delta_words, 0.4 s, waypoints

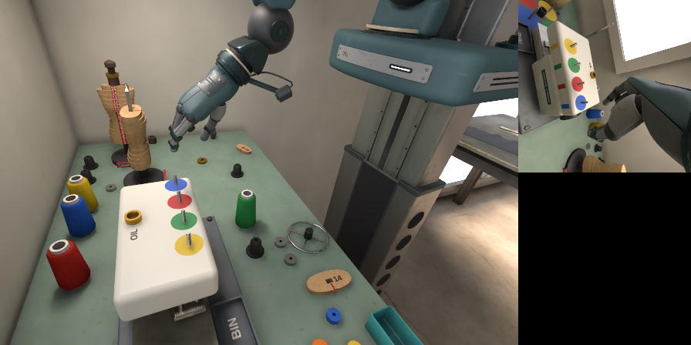R -112 225 442, -35 90 26, -62 -2 -78, 35, tips 15 12 125, 15 81 126, 6 43 75. Base. Camera 478, 4 54 84, 100 -7 0

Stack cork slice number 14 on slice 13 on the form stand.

R left 4 down 1 near 1 tipaway 0 open 1i500501500m500500499 B492500548
